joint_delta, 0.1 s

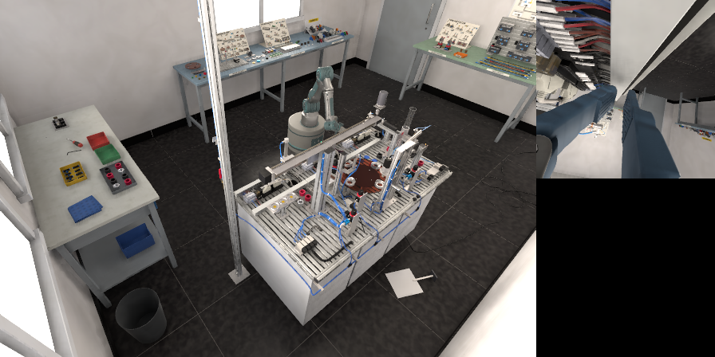R joints 23 22 128 53 72 -152, 406 44 860, -2 83 -55, -100 -2 0, 15. Torso joints 16. Base. Camera 1665 -1705 2240, -58 44 -68, 60 80 0

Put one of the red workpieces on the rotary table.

R446473504516464543499 B500500500
